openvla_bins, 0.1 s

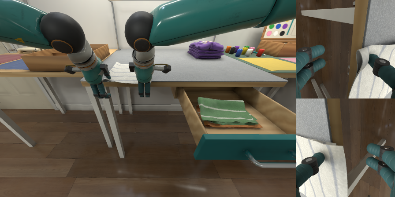R -12 -58 443, 0 34 94, -2 94 -34, 64, tips 0 -41 145, 12 40 147, -12 40 147. L -170 -53 438, 0 33 94, 1 -94 33, 64, tips 0 42 146, 12 -40 147, -12 -39 146. Base. Head 0 35. Camera 978, 0 -82 -57

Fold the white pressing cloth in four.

128 129 127 128 128 128 99 128 128 128 128 128 128 128 128 128 128 129 127 128 128 128 121 128 128 128 128 128 128 128 128 128 128 128 128 128 128
